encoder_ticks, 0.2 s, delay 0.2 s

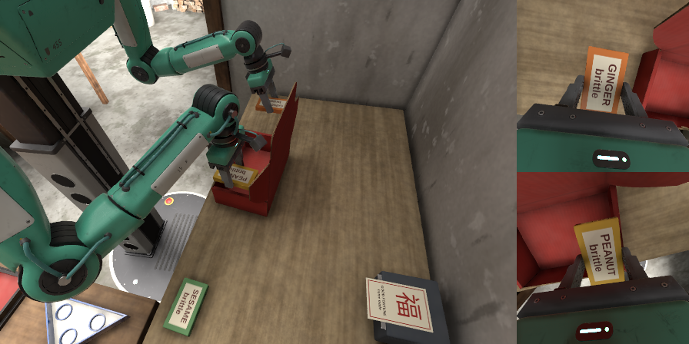R joints 15 17 -53 113 19 -105 70, 394 -55 113, 7 -2 -100, -21 -98 0, 60. L joints -8 6 -4 119 6 -91 0, 460 239 123, 34 -5 -94, -13 -99 0, 60. Torso joints 843. Base. Camera 530 -457 633, -11 62 -78, 99 14 -3
2220,2246,1448,3328,2268,850,2839,60,1962,2118,1997,3403,2115,1014,2045,60,843,0,0,2048

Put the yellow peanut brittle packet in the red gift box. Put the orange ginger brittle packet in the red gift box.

2251,2187,1419,3268,2256,854,2856,58,1942,2098,1933,3416,2080,1022,2043,58,843,0,0,2048
